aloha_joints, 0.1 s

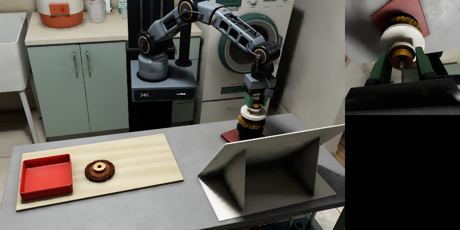R joints -36 42 65 0 73 -151, 518 335 185, 0 0 -100, 12 -99 0, 46. Torso joints 524. Camera 1489 -113 814, -82 12 -57, 12 99 4
[-0.631, 0.728, 1.142, 0.000, 1.273, -2.627, 0.49, 0.524]

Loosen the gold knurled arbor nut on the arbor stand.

[-0.631, 0.729, 1.141, 0.000, 1.273, -2.417, 0.49, 0.524]
